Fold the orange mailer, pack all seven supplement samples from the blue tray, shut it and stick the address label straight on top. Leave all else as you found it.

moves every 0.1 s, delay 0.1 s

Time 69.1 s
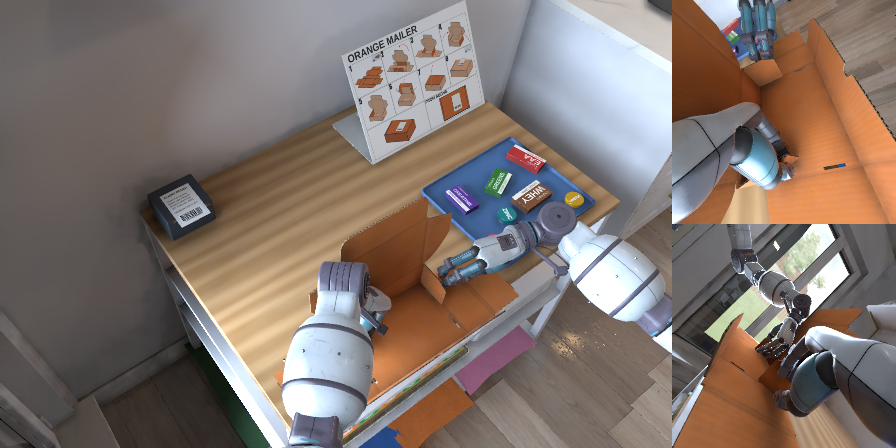C552 R564786434434574490433435463025t521536653i530580655m506581655e687768369 L512792403480595477439469427000t523459653i530440653m506441651e490728288

hold
R521500498502501496500
R542499494505501493500
R555498492507501491500
R553498491507500491500
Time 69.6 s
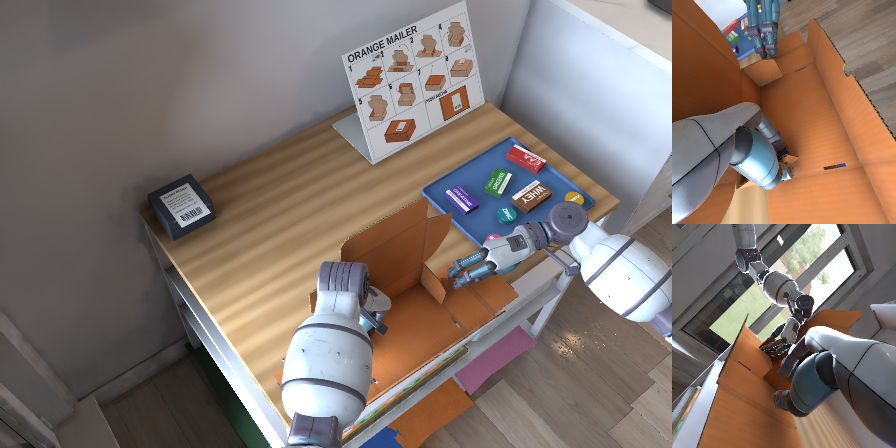C552 R573786433437578494430440461025t521536653i530580655m506581655e696767368 L512792403480595477439470427000t523459653i530440653m506441651e490728288

R549501488507500492500
R544506482507501493500
R538513470508503495500
R530518463510503497500
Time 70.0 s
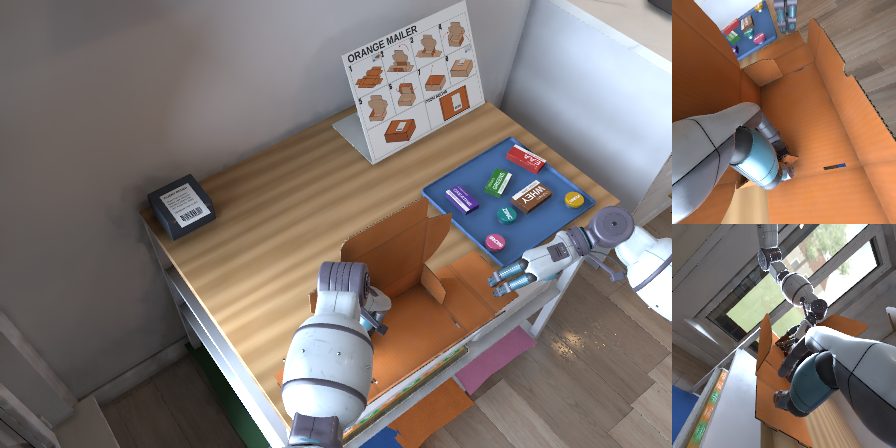C552 R594786427447584504423453456025t521536653i530580655m506581655e717762361 L512793403480595477439470427000t523459653i530440653m506441651e490728288

R518520461510503498500
R504516465510503498500
R485511471508503498500
R471505479507502499500
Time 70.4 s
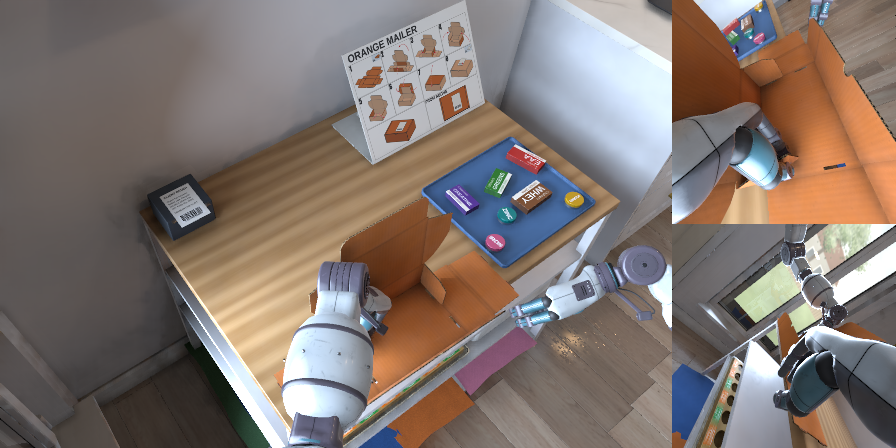C552 R603793411451585521419464454025t521536653i530580655m506581655e731763341 L512792403480595477439469427000t523459653i530440653m506441651e490728288

R470498499505501498500
R476494518501500497500
R477491530494498499500
R473490531486495501500
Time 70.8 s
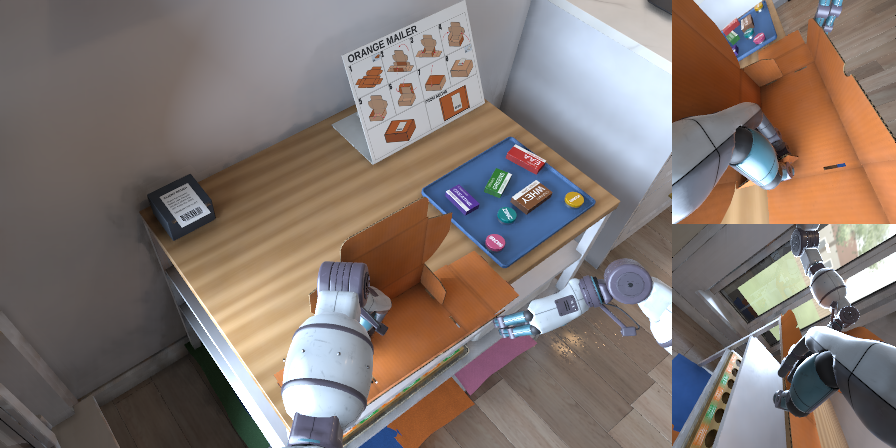C552 R593792410453585526417469453025t521536653i530580655m506581655e726765345 L512792403480595477439469427000t523459653i530440653m506441651e490728288

R469489525478492500500m499500499
R466488518472489497500
R463488510471488492500m499502500
R461489502474487488500
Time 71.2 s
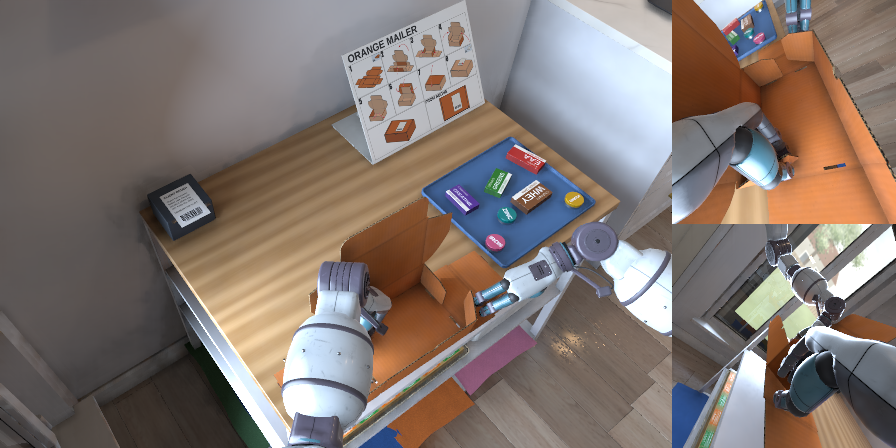C552 R581788418453588497422457455024t521536653i530580655m506579654e709764365 L512792403480595477439469427000t523459653i530440653m506441651e490728288

R464492494482489484500
R469495488491493482500
R476497482499496481500
R481498477503498482500i500501500
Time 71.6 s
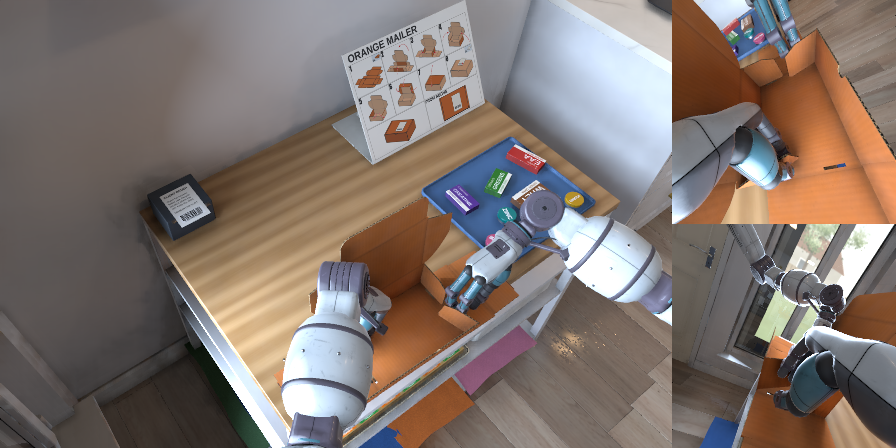C552 R567783414477592467419464454025t521536653i530579654m505581654e686758384 L512793403480595477439469427000t523459653i530440653m506441651e490728288

R487500476505500486500i500502500m501500500
R492502479505500491500
R497503486
R498502495500500499500m500499500
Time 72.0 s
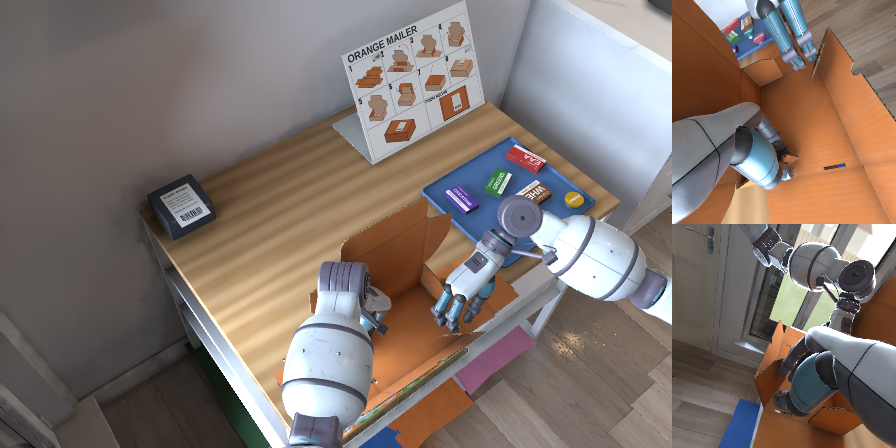C552 R564783406494596473415481452025t521536653i530580654m506581654e684756386 L512792403480595477439469427000t523459653i530440653m506441651e490728288

R499503499
hold
R498503500i500501501
R498502500
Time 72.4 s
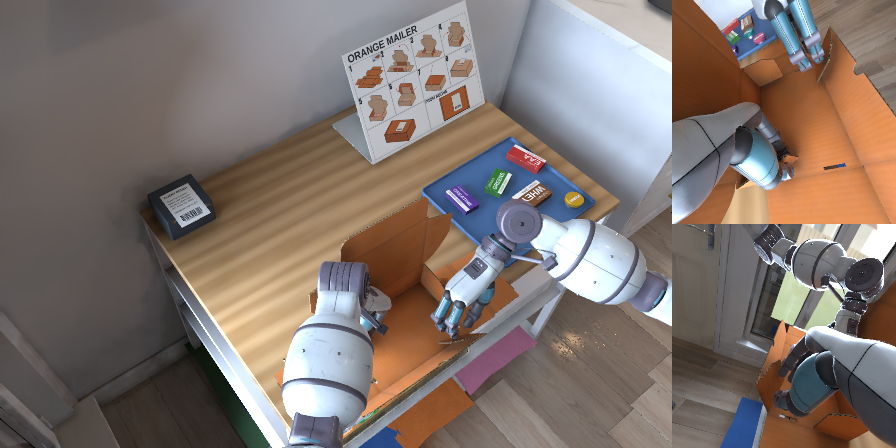C552 R564783404495596473414482452025t521536653i530581654m506581654e684757386 L512792403480595477439469427000t523459653i530440653m506441651e490728288

R499503500
Ri500501500
R503500513498500506500
R508497526496501513500
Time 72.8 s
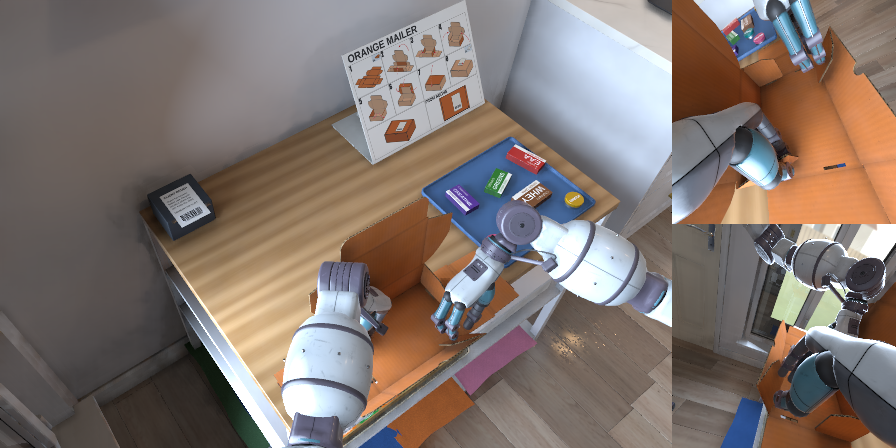C552 R564784403495596473414482452025t521536653i530581655m506581654e684757385 L512792403480595477439469427000t523459653i530440653m506441651e490728288

R514498529496502517500
R518502524496502517500
R517504518497502514500i500499499
R515505514499502511500
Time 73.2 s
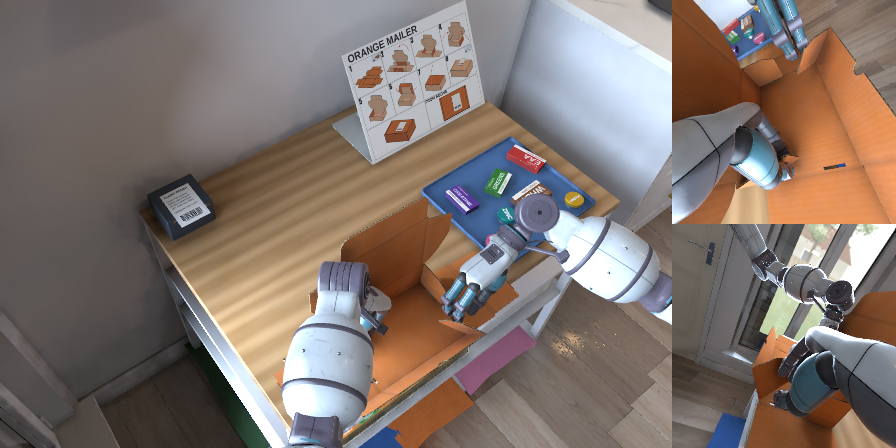C552 R568782412474591468420462455025t521536653i530582655m506580654e690759381 L512792403480595477439469427000t523459653i530440653m506441651e490728288

R511504510500501506500i500499500
R508504507501501503500
R506503504
R507504504501501500500
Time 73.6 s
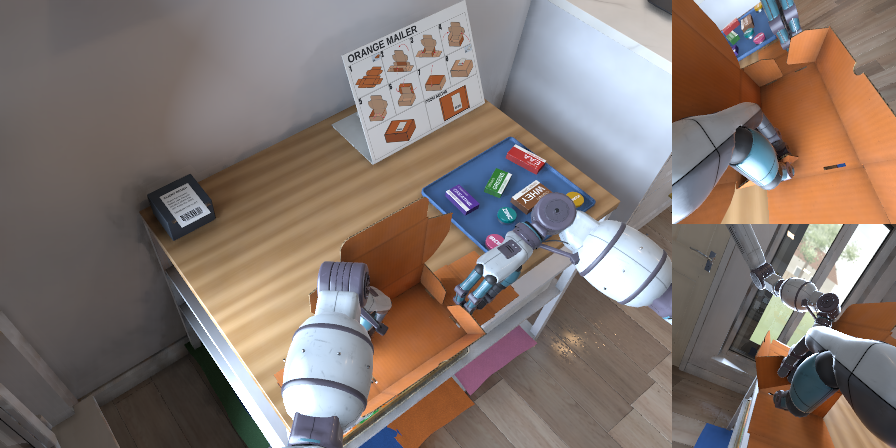C552 R573783416463588469424453456025t521536653i530581655m506580654e695761377 L512793403480595477439469427000t523459653i530440653m506441651e490728288

R507503504501501500500
R507503504
R507503504501500500500
R507503505501501501500
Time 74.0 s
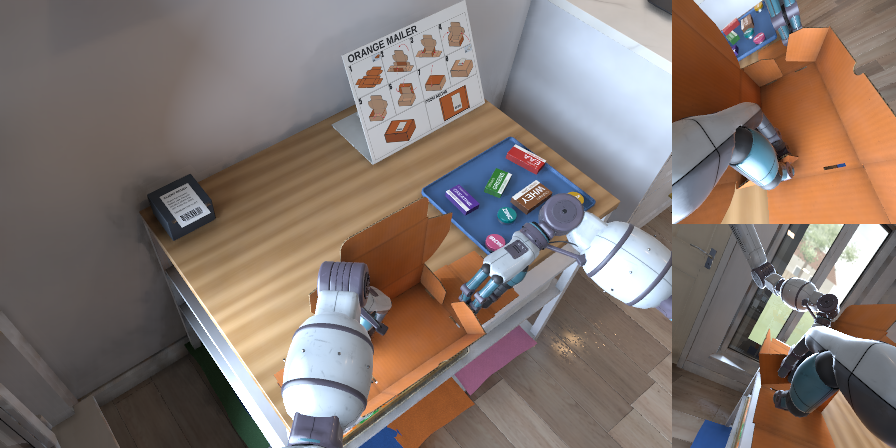C552 R576783417463588471423453457025t521536653i530581655m506580654e698761377 L512792403480595477439469427000t523459653i530440653m506441651e490728288

hold
R501502502500500500500
hold
hold
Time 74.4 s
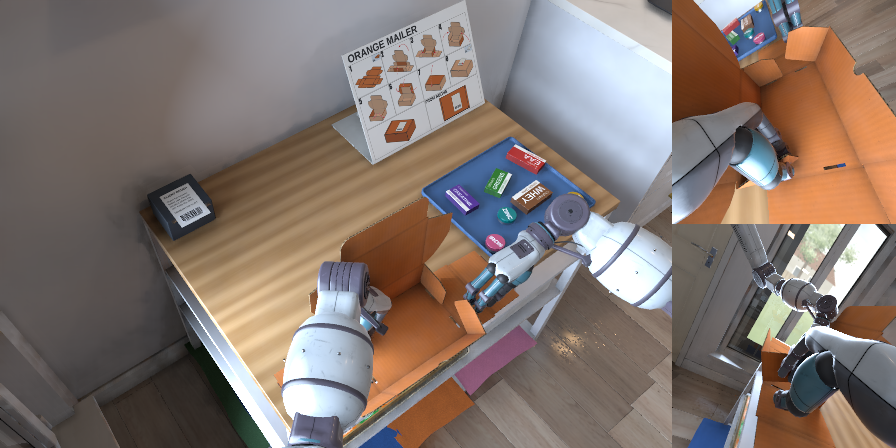C552 R579784418461588472423452457025t521536653i530581655m506580654e700760376 L512792403480595477439469427000t523459653i530440653m506441651e490728288

R520501511499500504500t500498500i500502500m500502500
R542500520497499508500t500495500i500505500m500505500
R554500525496499510500t500491500i500508500m500508500
R551502525496499510500t500489500i500510500m500510500
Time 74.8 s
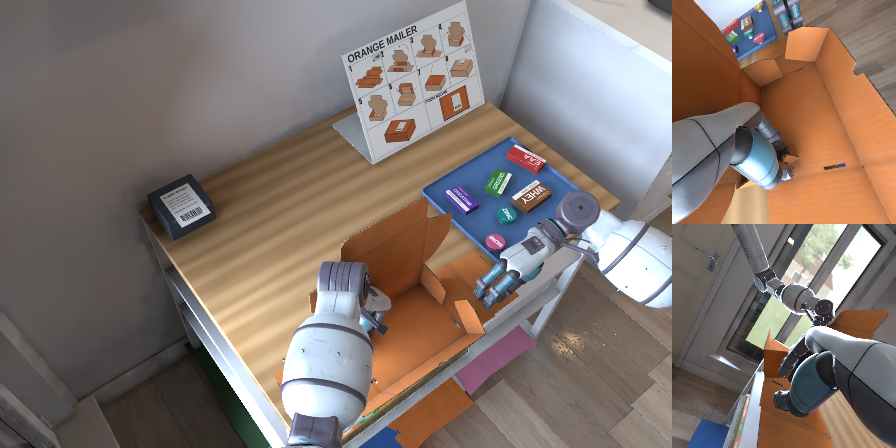C552 R587783421457585471426448457029t521534653i530583655m506583654e704760374 L512792403480595477439469427000t523459653i530440653m506441651e490728288

R538515528495499512500t500489500i500510500m500511500
R523529527493499513500i500507500m500507500
R504534519494499509500
R491529507497500503500
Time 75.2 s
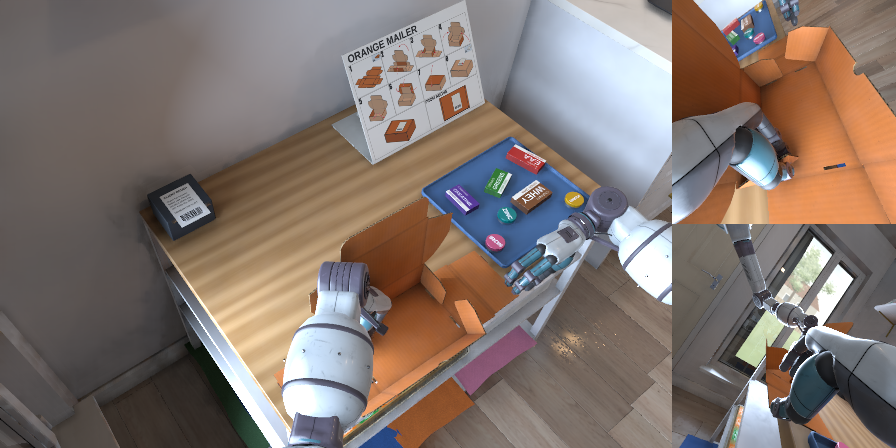C552 R603789432441572464439431461054t521521653i530595655m506595654e704761373 L512793403480595477439469427000t523459653i530441653m506441651e490728288

R481518496499500500500
R479508490
R479497489
R482487490
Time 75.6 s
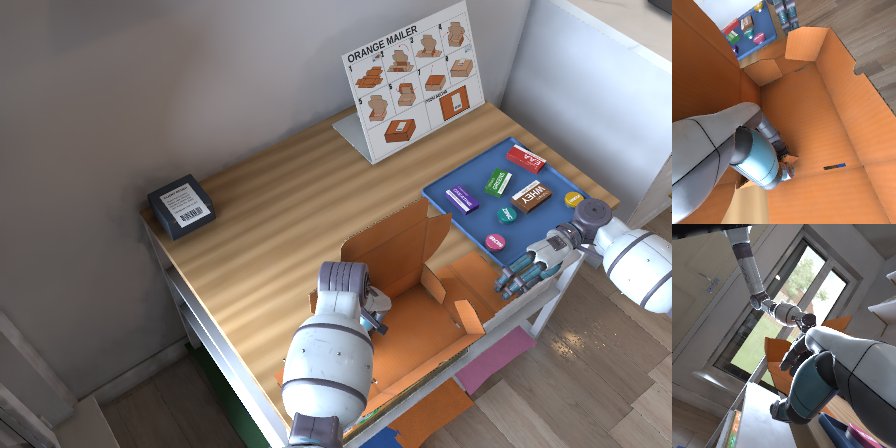C552 R596795430440571462440429462055t521520653i530595655m506595654e699764371 L512793403480595477439469427000t523459653i530440653m506441651e490728288

R487474493
R491465496
R489461499
R484463501
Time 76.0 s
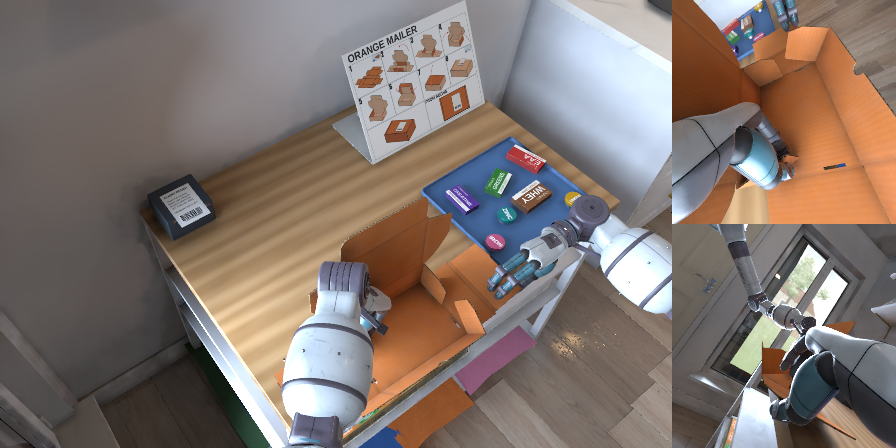C552 R592785427441571463440430462056t521520653i530596655m506596654e700763371 L512792403480595477439469427000t523459653i530440653m506441651e490728288

R478465501t500501500
R475468500
R471470500t500502500
R468473499t500503500e483496511
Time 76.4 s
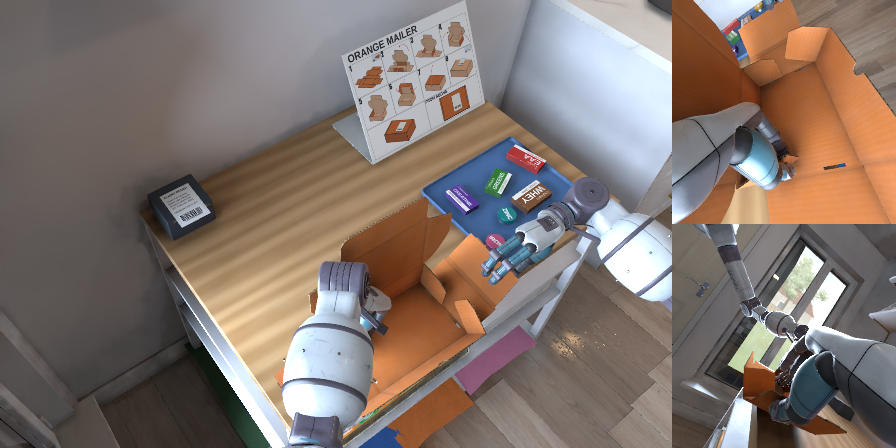C552 R585769426441571462439430462057t521519653i530596655m506596654e697762375 L512793403480595477439469427000t523459653i530440653m506441651e490728288

R465477496e481497510
R463481493e480500507
R462485491e477502504
R461489490t500502500e476503503
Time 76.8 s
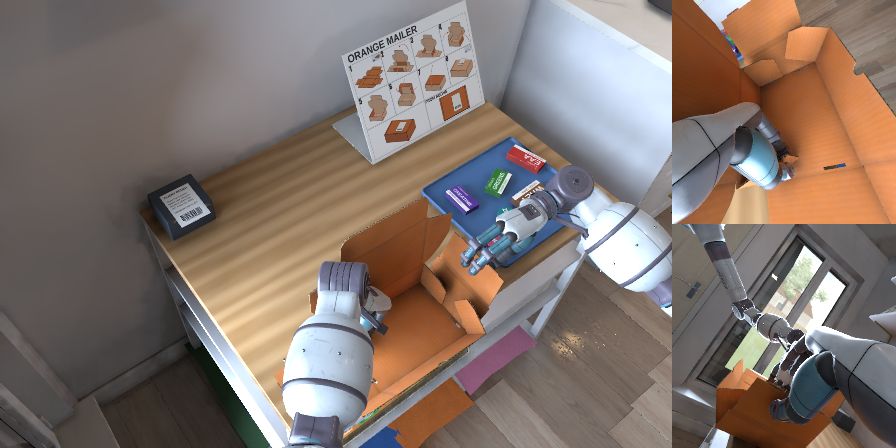C552 R569758424441572462439430462055t522520653i530596655m506596654e687761380 L512793403480595477439469427000t523459653i530441653m506441651e490728288

R460493488e476503501
R460500486e476505498
R462506484e478506494
R470512485t499501500e483507492
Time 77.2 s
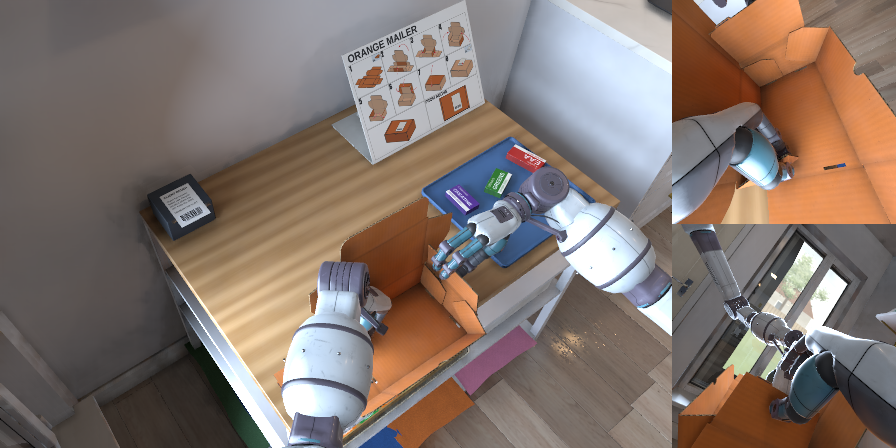C552 R555755419441571462439430462055t522521653i530596655m506596654e679762380 L512793403480595477439469427000t523459653i530440653m506441651e490728288

R498509501e500503496
R527503520e518497502
R545499531e527493506
R547498531499501501500e528492506
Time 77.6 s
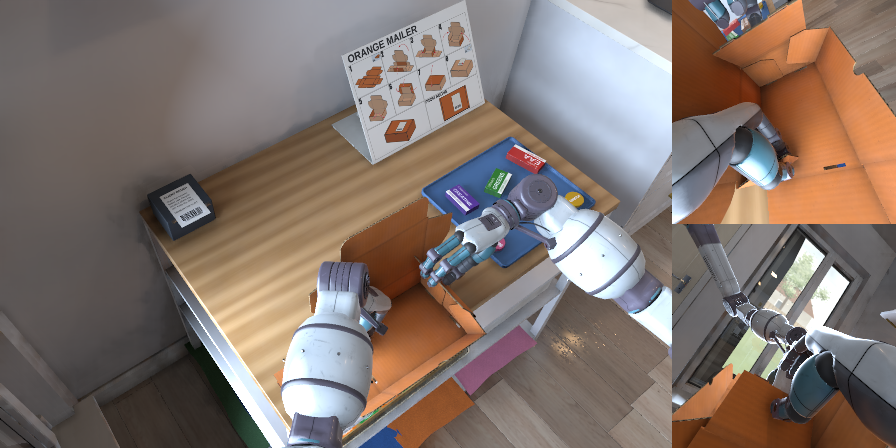C552 R554757418441572463439430462054t521522653i530596655m506596654e678762380 L512792403480595477439469427000t523459653i530440653m506441651e490728288

R547500529499503500500t500499500
R547502528500506499500
R548504527500507499500
R548505526500509498500
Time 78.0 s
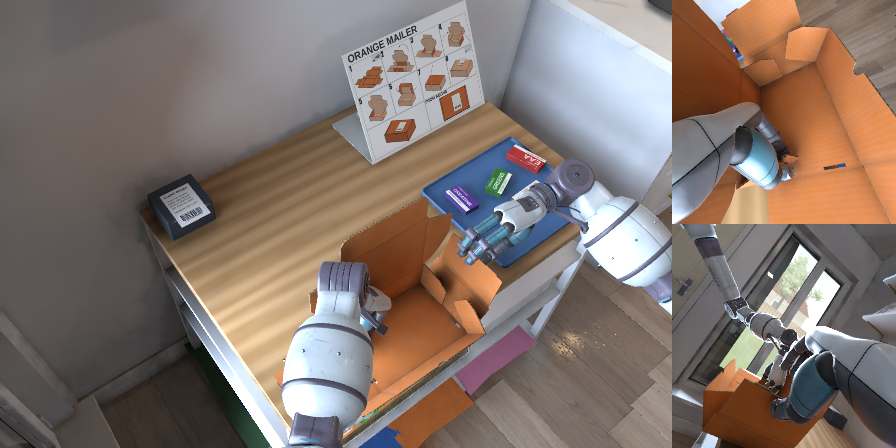C552 R574756430439571465438430465054t521521653i530596655m506596654e691760380 L512793403480595477439470427000t523459653i530440653m506441651e490728288

R544512522501511497500t501499500
R540520516502514496500
R535528510502516495500
R530532506502517494500
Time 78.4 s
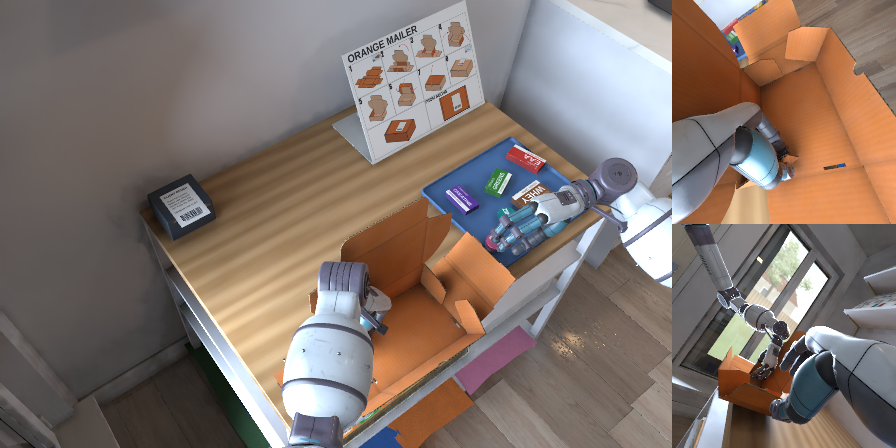C552 R593760438437574476431432474055t521520653i530596655m506596654e706759374 L512793403480595477439469427000t523459653i530441653m506441651e490728288

R516536497501518493500e532506465
R504536489501517493500
R498524490501510495500
hold
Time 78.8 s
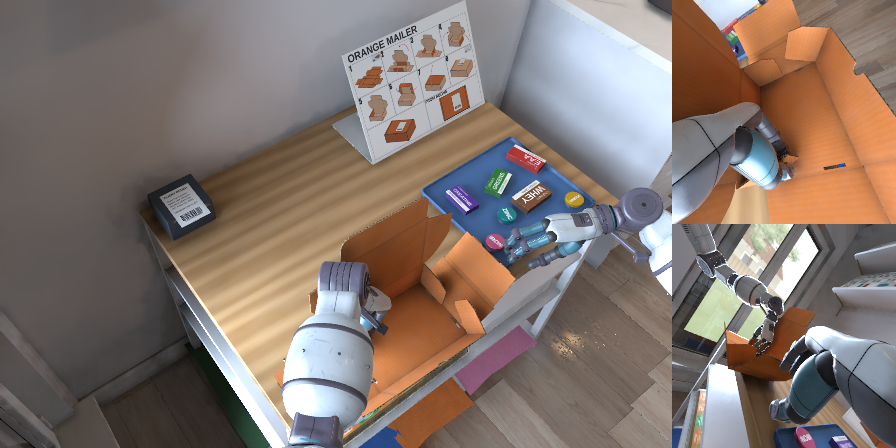C552 R601774438440580493420440492055t522520653i530596655m506596654e720762360 L512793403480595477439469427000t523459653i530440653m506441651e490728288

hold
R498503502
hold
R498502501
